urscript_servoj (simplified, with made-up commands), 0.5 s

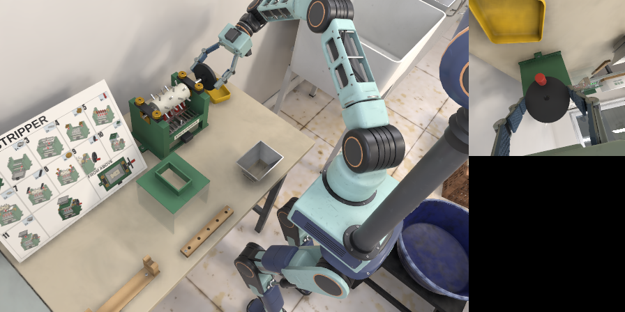R joints 33 63 11 64 42 87 49, 596 -51 906, 1 86 -50, -100 1 0, 95. Torso joints 319. Base. Camera -7 683 1749, 31 -52 -80, -75 -64 13
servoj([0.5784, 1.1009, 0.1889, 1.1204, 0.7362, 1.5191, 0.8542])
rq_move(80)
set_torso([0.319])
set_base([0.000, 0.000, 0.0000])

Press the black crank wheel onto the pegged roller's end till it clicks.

servoj([0.5664, 1.0847, 0.1947, 1.1548, 0.7435, 1.4927, 0.8509])
rq_move(97)
